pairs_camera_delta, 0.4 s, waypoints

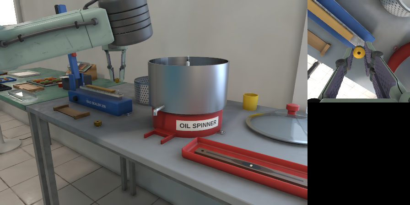R -133 -96 849, 2 96 28, 100 -2 -1, 22. Base. Camera 1048, -2 -96 -29

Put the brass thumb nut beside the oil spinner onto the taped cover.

position x=+0 y=+27 z=+8 rotation rx=+0.0 ry=+0.7 rz=+0.3 grip=-22 | base forward=+0 left=+0 turn_left=+0.0
